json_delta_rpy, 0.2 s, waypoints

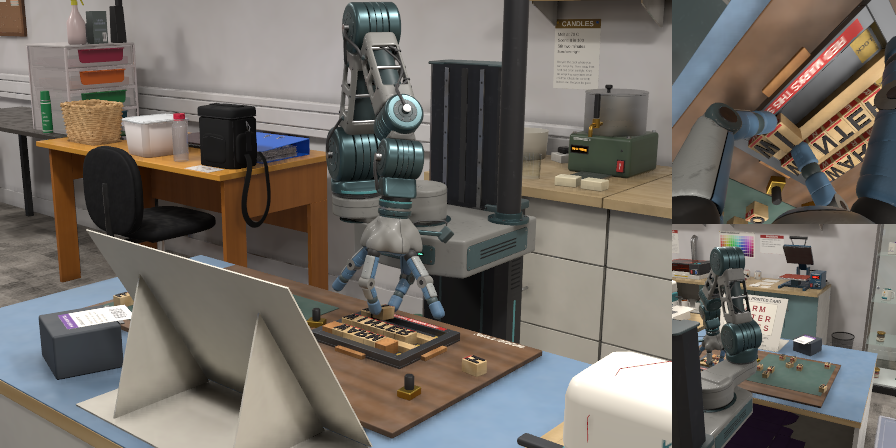R 405 202 56, 16 0 -99, 99 -1 16, 28, tips 0 -23 158, 117 0 144, 0 24 158, -117 0 144. Base. Camera 1594 1189 585, -71 -66 -24, -68 73 -1

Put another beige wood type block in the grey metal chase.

{"arm": {"position": {"x": -1.3, "y": -0.2, "z": -1.0}, "rotation": {"roll": -0.4, "pitch": 0.6, "yaw": -0.2}, "grip": 0.09, "thumb": {"thumb_x": 0.0, "thumb_y": 3.4, "thumb_z": -0.9}, "index": {"index_x": -0.3, "index_y": 0.0, "index_z": 0.3}, "middle": {"middle_x": 0.0, "middle_y": -5.6, "middle_z": -2.3}, "ring": {"ring_x": 0.3, "ring_y": 0.0, "ring_z": 0.2}}, "base": {"forward": 0.2, "left": 0.0, "turn_left": 0.0}}
